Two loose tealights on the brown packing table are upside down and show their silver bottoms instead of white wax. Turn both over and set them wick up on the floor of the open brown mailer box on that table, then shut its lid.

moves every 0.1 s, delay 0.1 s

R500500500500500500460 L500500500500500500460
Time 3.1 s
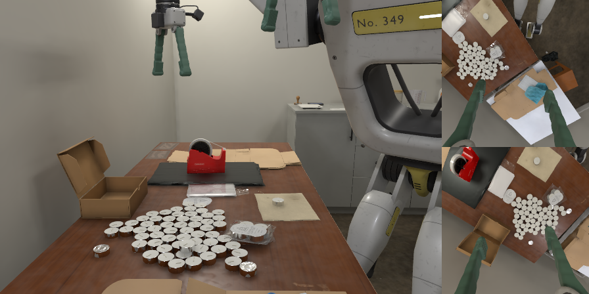C514 R466509497500600500566500425124e504411558 L535486415500600500566500425124e602402380

R500501499498500500460 L499503500500499500460
R500502498496500499460 L498508500501496500460e498503497
R501504496492499497460 L497518501502492500460e494508492
R501506493488498495460 L495527501502487500460
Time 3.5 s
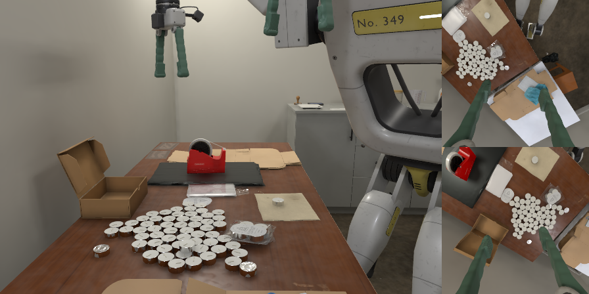C514 R466509496501600496566496425094e504413560 L535488415500600501569501428097e601402380

R501507492485498495467 L492534501503484500464
R501508491483498494500 L491537501503482500500
R502508490482498494500 L492538501503482500500
R502508491483498494500 L493538501503482501500
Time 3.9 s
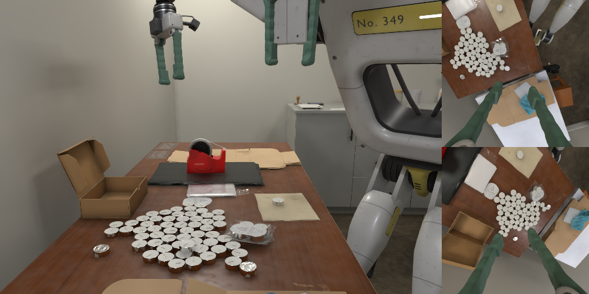C514 R467512493510596473567473431054e502426573 L532503415500600505584503447054e595411373

R502507491483498495500 L493537501503482501500
R502507491484498495500e499547522 L493535501503483501500
R502507491485498495500e502537517 L493533501503484500500
R502506492486498495500e505525513 L493531500502485500500
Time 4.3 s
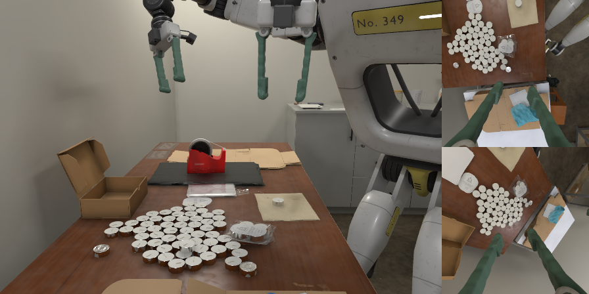C514 R468515489518585450566452442054e501447584 L529519416497600509595505470054e589423366

R502505492486498495500e507515511 L493530500502486501500
R502505492485498495500e509506509 L494532501503485501500
R502506492484498494500e509504509 L493535501503483501500
R502508492483498494500 L492538500503482500500
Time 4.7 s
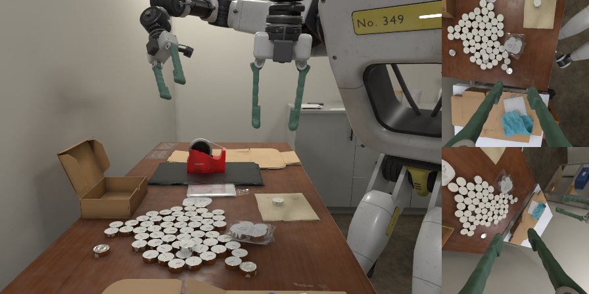C514 R469518485526570434563436457054e504454589 L526533416495599512600506493054e585434362

R501508491483498494500 L491538501503482500500
R502509490483497494500 L492538501503482501500
R502510488483496494500 L492538501503482501500
R503511487483495493500 L492538500503482500500
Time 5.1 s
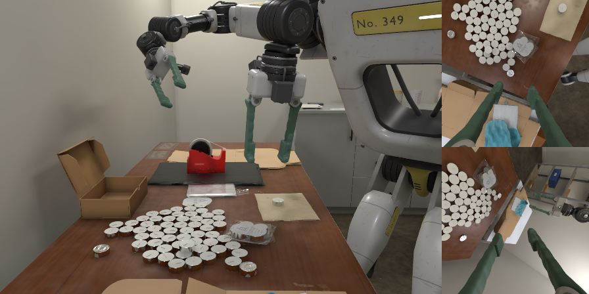C514 R470521481535549420558422478054e505459591 L522550417491599514598506521054e581448358

R503512486484494493500 L492538500503482500500
R502513486484494494500 L492538501503481501500
R502513486484494494500 L492538501503481501500
R503513487484494493500 L492538500503482501500
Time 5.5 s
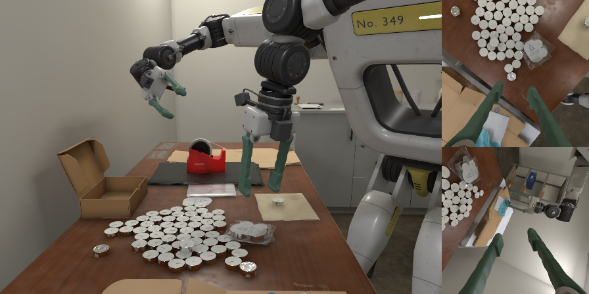C514 R470527475546524415551414503054e499471587 L519567417487598516588504548054e578462357

R503514486485494493500 L493538500503482501500
R503519483487492492500 L492538500503482501500
R503523478490490491500 L492538501502482501500
R504527474493489489500 L493538500502483500500
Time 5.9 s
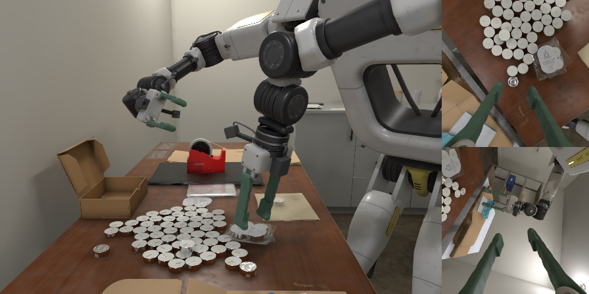C514 R472534469558501418539412527054e491488578 L515583417482597516572502570054e577477357

R504528472497489489500 L493536500502486501500
R504527473503490490500 L496531499502490501500
R504523476508492491500 L498525500501494501500
R503521480513494492500 L500515500
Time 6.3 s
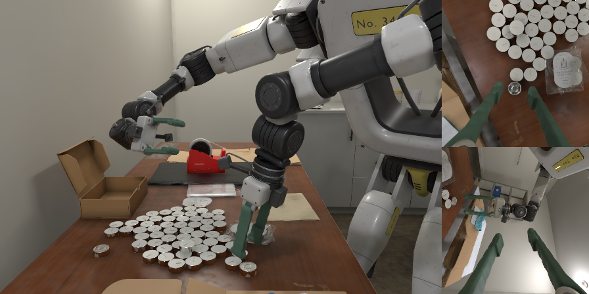C514 R473546457569489428519407532054e482503558 L513598417479597515557500582054e577489359

R502521482515495493500 L500506501
R501520483516496493500
R502519483515496493500
R502514487512497495500 L500500500
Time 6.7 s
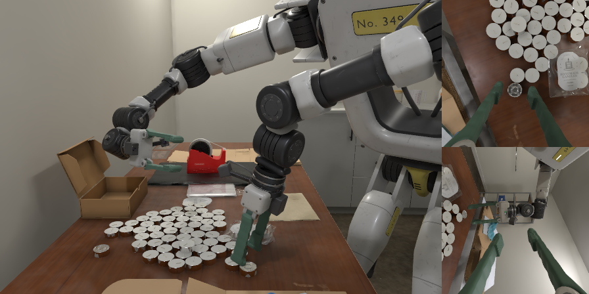C514 R474554449573496432506401513054e477504544 L513601417478596515556500583054e578493360

R501509491508498497500
R500504496504499499500
hold
hold
